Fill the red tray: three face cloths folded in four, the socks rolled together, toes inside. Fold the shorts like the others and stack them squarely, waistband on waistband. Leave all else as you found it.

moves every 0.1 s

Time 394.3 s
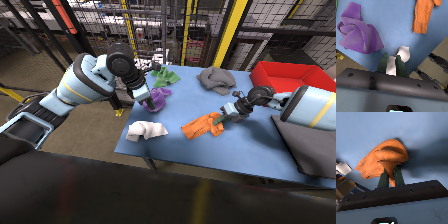C555 R563620322456590496589544509015e629546265 L484590330526596506534497406022e406570302 E508554

Le493490501
hold
hold
hold
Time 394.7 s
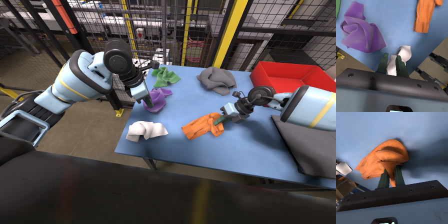C555 R563620322456590496589544509015e629546265 L484590330525597505533497406022e404567303 E508554

R499498500500500494500
R498494500501499489500 L500500500
R497492500501499487500
R497491501501499487500
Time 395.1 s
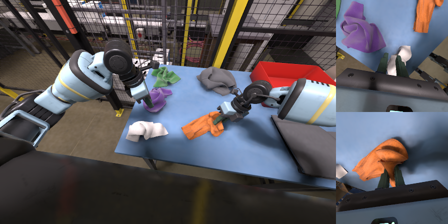C555 R562617322471596497595530510014e627542268 L484590330525597506534497406022e404567303 E508554

R497491501501499487500
R498491500501499487500e487483514
R497492500502499486500
R495493501502499486500
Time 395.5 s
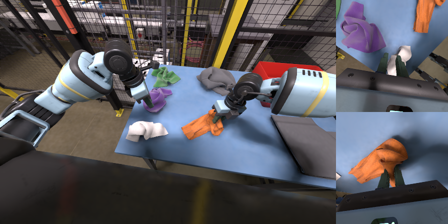C555 R561614323490600499599510512014e622536274 L484590330525597506534497406022e404567303 E508554

R494494500502498486500
R494493500502498485500
R494493500502498485500
R494493500502498486500
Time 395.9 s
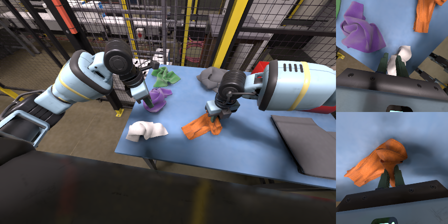C555 R558611323512599502598488515014e613531281 L484590330525597506534497406022e404567303 E508554

R494493500502498486500
R495494500502498486500
R495496500502498486500
R494497500503498486500
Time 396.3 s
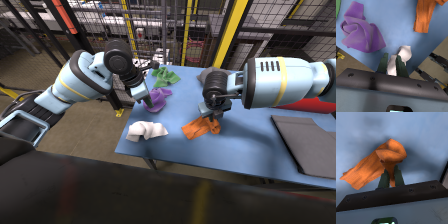C555 R556608323533594506593467517013e603527287 L484590330525597506534497406022e404567303 E508554

R494498500503498486500
R494498499503498486500e470494512
R495498500503498486500e472494510
R495498500503498487500e473498509
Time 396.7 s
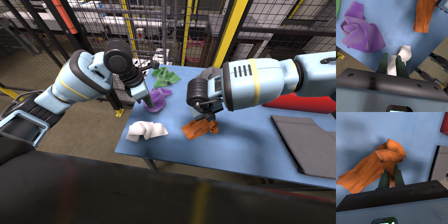C555 R553607323551585512583448518013e591525292 L484590330525597506534497406022e404567303 E508554

R494499500502498487500e473499508
R494499499502497486500
R494499499503497486500
R494500499504497487500
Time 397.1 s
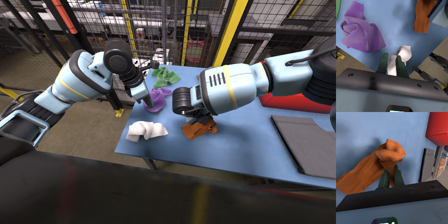C555 R550607322567573517570431518013e578525295 L484590330525597506534497406022e404567303 E508554

R494501499504497488500
R494501499503497488500
R495501499503497487500
R495501499504497488500
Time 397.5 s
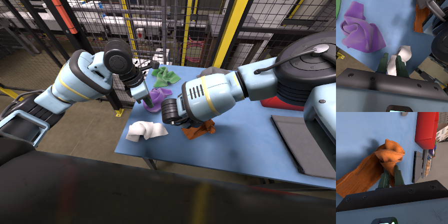C555 R548607322578558524555418517013e566527297 L484590330525597506534497406022e404567303 E508554

R496500499503498493500
hold
hold
hold
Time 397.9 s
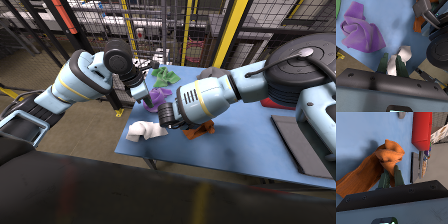C555 R547607322580555526552416516013e562529297 L484590330525597506534497406022e404567303 E508554

hold
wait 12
R497502499
R494504498500498499500
R492505498
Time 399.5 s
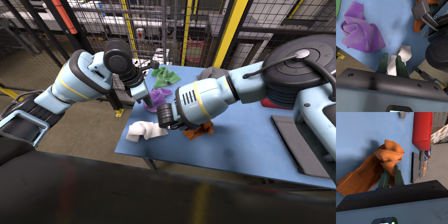C555 R546608321580554527552416517013e561529297 L484590330525597506534497406022e404567303 E508554

R492505498500498500500
R494505498499498501500
R495506498499498502500
R495506498499499502500
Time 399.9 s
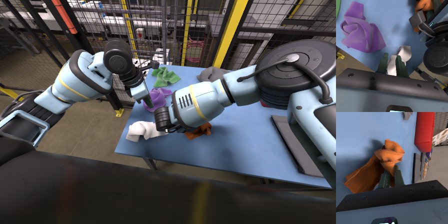C555 R543610321578556528552417519013e560531297 L484590330525597506534497406022e404567303 E508554

R495506498499499502500
R496506499499499502500
R496506499
R497503499500500501500
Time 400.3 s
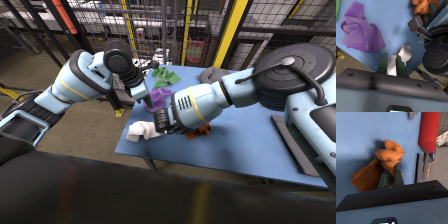C555 R541613320576558528554419521013e559533297 L484590330525597506534497406022e404567303 E508554

hold
hold
hold
hold
R499501499498500504510
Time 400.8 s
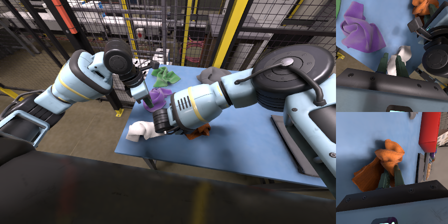C555 R541613320576559528555419521013e559533297 L484590330525597506534497406022e404567303 E508554

R496501498497500507513
R495500498497500508500
R495500499497500509509
R495501498496500511500
